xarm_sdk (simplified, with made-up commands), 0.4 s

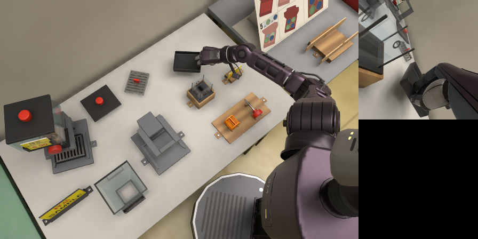R 353 -522 833, 36 -26 -90, 92 23 30, 0, tips 12 35 104, 20 46 105, 5 46 105, -8 35 48, -18 35 43. Base. Camera 304 106 1791, 8 -36 -93, -98 -21 -1
arm.set_servo_cartesian([353.0, -522.5, 833.2, 161.3, 19.0, 97.8])
arm.set_gripper_position(0)
arm.move_thumb(12.4, 35.1, 103.9)
arm.move_index(19.6, 46.1, 105.3)
arm.move_middle(4.5, 46.1, 105.3)
arm.move_ring(-8.1, 34.7, 47.6)
arm.move_little(-18.3, 34.8, 42.9)
base.move(0.0, 0.0, 0.0)

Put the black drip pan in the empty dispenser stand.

arm.set_servo_cartesian([323.0, -513.3, 915.2, 160.2, 19.0, 110.4])
arm.move_thumb(14.4, 50.1, 97.9)
arm.move_index(18.0, 37.7, 102.2)
arm.move_middle(4.1, 35.6, 99.5)
arm.move_ring(-8.1, 35.7, 46.6)
arm.move_little(-17.9, 34.2, 43.3)
base.move(0.0, 0.2, 0.0)
